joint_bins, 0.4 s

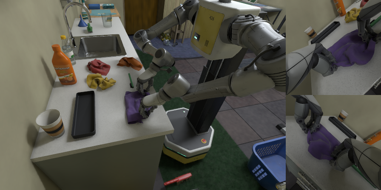R joints 59 19 -83 115 19 -92 96, 508 111 930, 1 5 -100, 98 19 2, 0, tips 18 47 131, 25 61 134, 6 60 133, -11 59 131. L joints 79 77 -123 126 3 -37 108, 540 272 931, 1 -5 -100, -97 23 -2, 0, tips 18 -46 132, 24 -61 134, 7 -62 134, -11 -60 131. Torso joints 792. Base. Camera 727 755 1505, -23 -72 -66, -96 28 3

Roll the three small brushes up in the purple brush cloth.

132 132 136 134 133 123 126 0 128 129 129 128 128 128 128 128 128 128 128 128 138 135 127 133 139 128 121 0 128 127 128 128 129 128 128 129 128 128 129 128 128 128 128 128
